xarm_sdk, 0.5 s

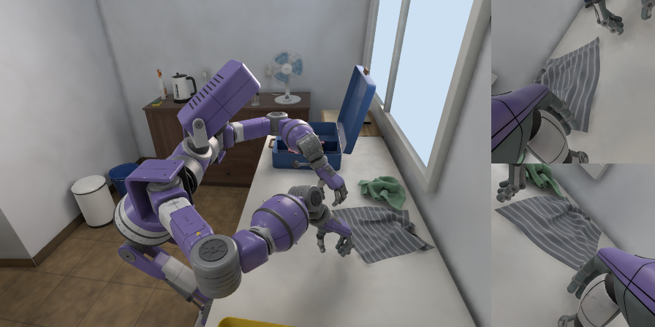R 554 -138 39, -6 -7 -100, 94 35 -8, 33, tips 15 23 124, 21 71 126, 4 71 125, -13 72 122. L 555 102 39, 1 14 -99, -85 53 7, 33, tips 15 -23 125, 21 -71 125, 4 -71 125, -12 -71 122. Base. Camera 485 -779 690, -23 84 -49, 97 22 -7
right.set_servo_cartesian([553.8, -138.2, 39.1, -175.6, 2.4, 110.5])
right.set_gripper_position(296)
right.move_thumb(15.1, 22.6, 124.4)
right.move_index(21.0, 71.3, 125.6)
right.move_middle(4.2, 70.9, 125.3)
right.move_ring(-12.7, 71.6, 121.8)
left.set_servo_cartesian([554.9, 101.9, 38.7, 176.1, 6.9, -122.3])
left.set_gripper_position(295)
left.move_thumb(15.3, -22.8, 124.7)
left.move_index(20.8, -71.2, 125.4)
left.move_middle(4.0, -71.0, 125.4)
left.move_ring(-12.2, -71.3, 121.7)
base.move(0.0, 0.0, 0.0)

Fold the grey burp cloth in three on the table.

right.set_servo_cartesian([570.0, -135.4, 41.5, -176.3, 1.6, 111.4])
right.set_gripper_position(300)
right.move_thumb(14.7, 22.3, 124.3)
right.move_index(20.8, 71.5, 125.8)
right.move_middle(4.2, 70.3, 125.0)
right.move_ring(-12.8, 71.5, 121.8)
left.set_servo_cartesian([558.5, 95.9, 41.3, 177.7, 4.9, -109.0])
left.set_gripper_position(296)
left.move_thumb(15.4, -22.5, 124.8)
left.move_index(20.8, -71.5, 125.3)
left.move_middle(3.9, -71.4, 125.4)
left.move_ring(-12.1, -71.5, 121.6)
base.move(-0.1, 0.1, 0.0)
